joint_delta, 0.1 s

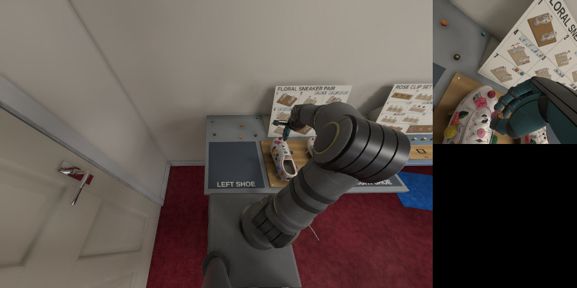R joints 47 14 25 116 -24 30 17, 430 -179 970, -26 -1 -97, 88 -42 -23, 10, tips 13 27 105, 21 49 105, 5 49 106. Torso joints 576. Base. Head 0 56. Camera 10 158 1536, 56 0 -83, 0 -100 0

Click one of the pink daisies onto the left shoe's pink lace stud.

R520508492523505476470490t500511497i499494498m500494498 B500500500
